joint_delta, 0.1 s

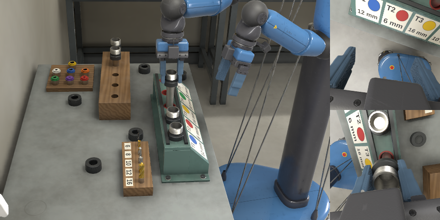R joints -38 36 67 7 -95 -42, 528 167 219, 3 17 -98, 99 -15 0, 42. L joints 10 -13 135 0 -106 -10, 382 270 243, 28 5 -96, 0 -100 -5, 94. Torso joints 837. Base. Camera 886 1424 947, -22 -81 -54, -97 24 4

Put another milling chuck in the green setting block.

R499497444499558493488 L501499501500501500500 B500500500
